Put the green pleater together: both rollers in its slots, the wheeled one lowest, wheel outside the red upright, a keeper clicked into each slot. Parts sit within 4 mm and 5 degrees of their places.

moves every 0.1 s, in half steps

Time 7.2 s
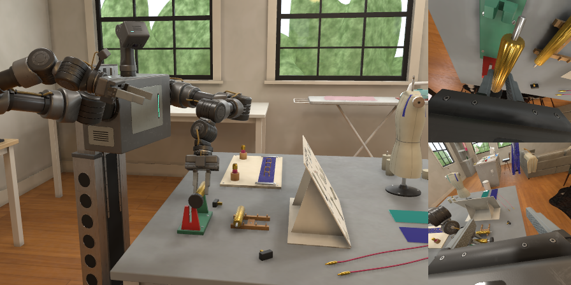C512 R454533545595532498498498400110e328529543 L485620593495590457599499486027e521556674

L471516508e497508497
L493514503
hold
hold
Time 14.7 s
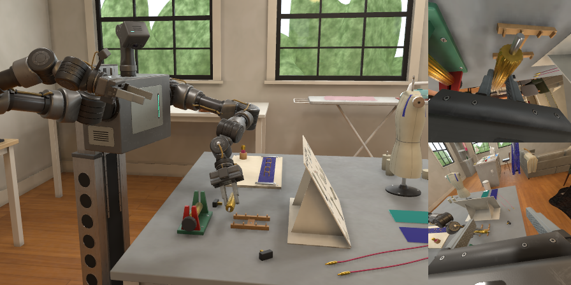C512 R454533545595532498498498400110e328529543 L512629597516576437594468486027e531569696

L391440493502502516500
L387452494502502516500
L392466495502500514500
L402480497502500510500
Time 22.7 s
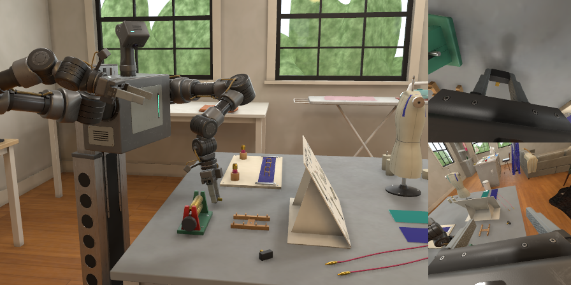C512 R454533545595532498498498400110e328529543 L499642642519598492523503597039e524540678

L494452485460462514500e533478560
L492460480450452521500
L491466478448450526500
L487468475448450530500
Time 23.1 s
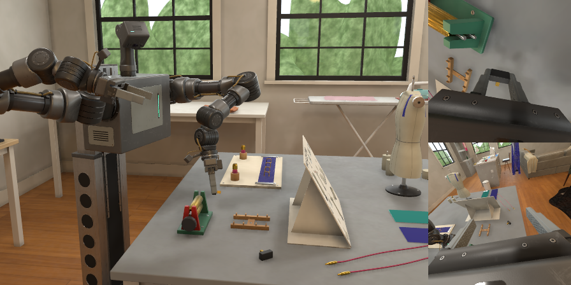C512 R454533545595532498498498400110e328529543 L498634638513593466490535593039e531538691

L487468473449452534500
L487468473449454538500
L485470474450456542500
L485470474453460548500
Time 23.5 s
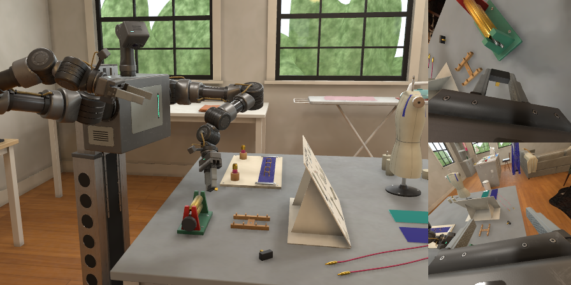C512 R454533545595532498498498400110e328529543 L495628633505580440452555568039e538550711

L484468472454462551500e505604617
L483468470455466553500e492610612
L483468470456468555500e479614602
L483470470457472559500e468614591
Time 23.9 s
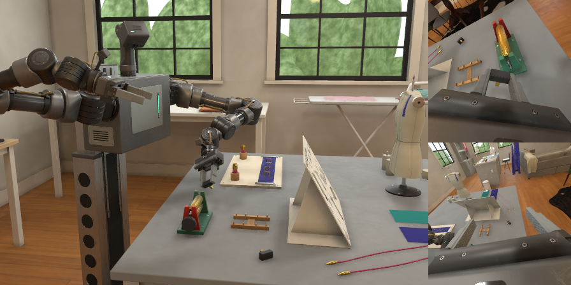C512 R454533545595532498498498400110e328529543 L492622627497559419420547538039e537570731

L484470472459476562500
L482470473459480564500
L481470471459484564500
L476472462465490558500
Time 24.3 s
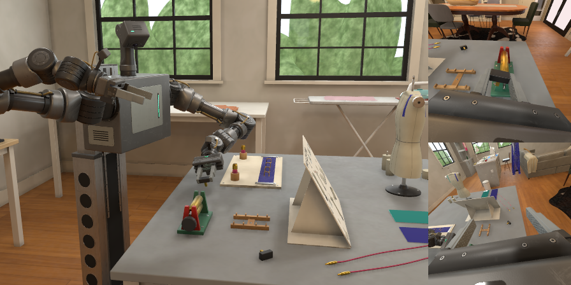C512 R454532545595532498498498400110e328529543 L489617622489533406403516517039e529589743

L469476456472494548500
L474496463484498530500
L484518476
L492520492
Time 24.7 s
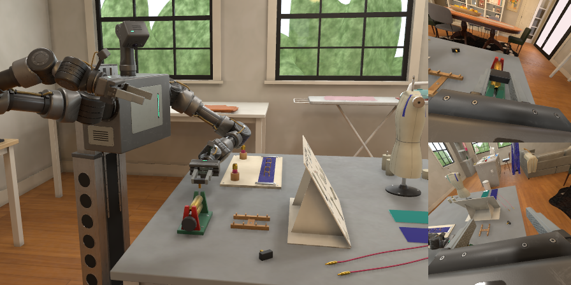C512 R454533545595532498498498400110e328529543 L485617616485521403401500515039e523599740

hold
L498500501
hold
hold
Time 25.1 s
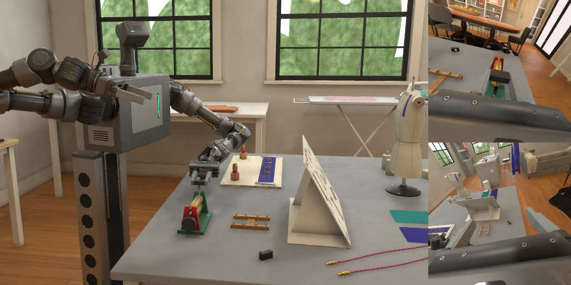C512 R454533545595532498498498400110e328529543 L484617616485521403401500515039e523600740

L500508500
L500516500502500499500e502498495
L498524501e500502496
L500526500502500499500e497506497
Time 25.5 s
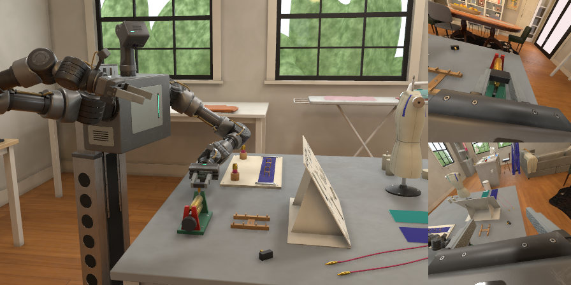C512 R454533545595532498498498400110e328529543 L484620616485522404401500515039e523600740

L500530500e490516502
L498530501
L500530500
L498536501
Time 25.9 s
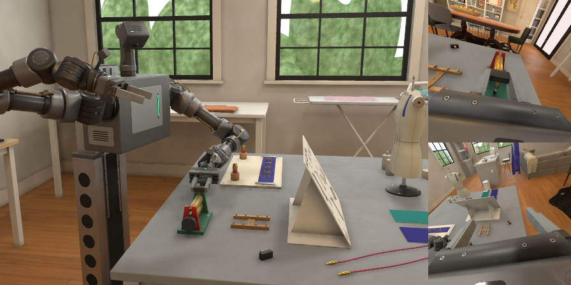C512 R454532545595531498498498400110e328529543 L484623616485520403401500515039e521603740

L498538501
L498536501
hold
hold
hold
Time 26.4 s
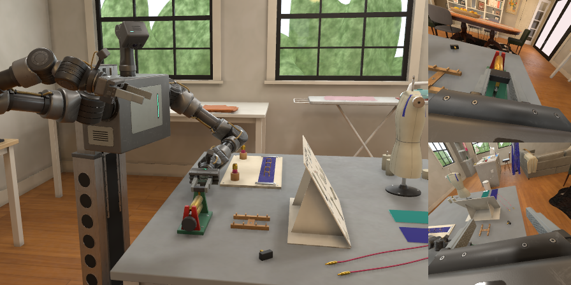C512 R453532545595531498498498400110e328529543 L484624616485518403401500515039e520604741

L498518501
L498502501
L498498501
hold
